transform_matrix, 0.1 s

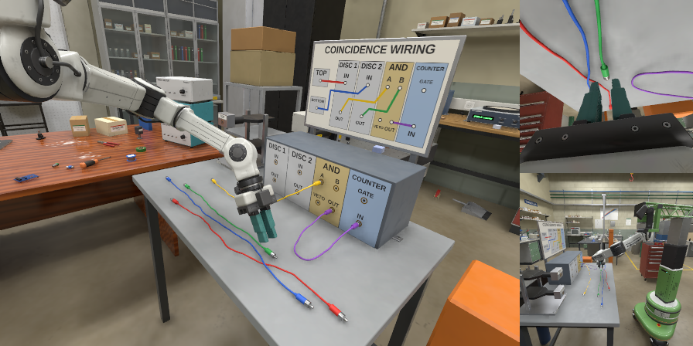R 673 -268 53, -15 -51 -85, 96 -28 0, 20. Base. Camera 186 -531 457, 79 48 -39, 54 -84 5
matrix: 0.239 0.960 -0.145 0.673 0.814 -0.279 -0.509 -0.268 -0.529 0.003 -0.849 0.053; gripper: 0.020
base: 0.000 0.000 0.000

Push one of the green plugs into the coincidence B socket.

matrix: 0.241 0.959 -0.148 0.673 0.814 -0.283 -0.508 -0.269 -0.529 0.003 -0.849 0.048
